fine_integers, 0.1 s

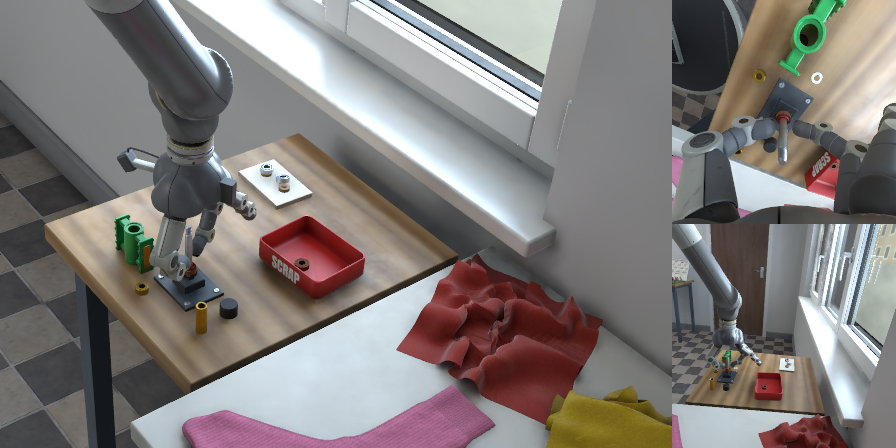R 513 -117 50, -1 0 -100, 100 4 -1, 20, tips 0 -23 157, 30 125 157, 0 21 160, -30 124 157. Base. Camera -487 -713 1007, 74 29 -60, 42 -91 8
51318,-11652,5023,-21748,-22574,53,2027,0,-2288,15737,3034,12489,15674,0,2069,15989,-3034,12439,15698,0,0,0

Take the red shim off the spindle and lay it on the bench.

51328,-11651,4413,-21791,-22583,-2,2024,0,-2333,15767,3034,12455,15754,0,1996,15974,-3034,12403,15740,3,-1,-1
